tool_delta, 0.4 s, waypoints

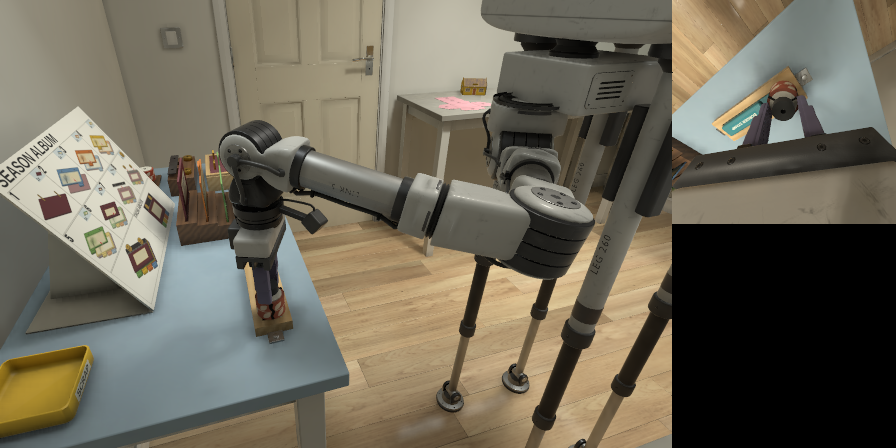R -109 388 484, 0 100 1, -8 1 -100, 37. Base. Camera 460, 0 49 87, 100 1 0

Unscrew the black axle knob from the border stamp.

R500500500500500500463
